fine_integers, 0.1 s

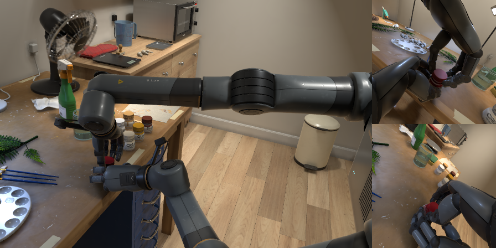R 723 -99 61, 0 -1 -100, 26 -97 1, 28, tips 18 24 123, 25 67 124, 6 71 125, -14 63 121. L 714 -99 23, 67 -56 -49, -67 -74 -7, 35, tips 16 -24 123, 26 -75 125, 6 -76 124, -13 -41 58. Camera 294 562 570, 27 -86 -44, -94 -34 9
72320,-9944,6064,31065,4113,-10,2803,1821,2426,12340,2534,6692,12441,560,7066,12499,-1396,6253,12128,71394,-9934,2291,22953,-9340,13736,3472,1595,-2414,12316,2610,-7508,12453,560,-7562,12445,-1339,-4119,5756

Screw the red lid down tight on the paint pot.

72269,-9909,5944,31067,4117,-29,1331,1868,3526,12090,2484,6093,12291,560,6617,12350,-1439,6328,12134,71477,-9917,2147,22967,-9312,13705,2022,2042,-5565,11190,2516,-6026,12120,560,-5922,11933,-1330,-4161,5719
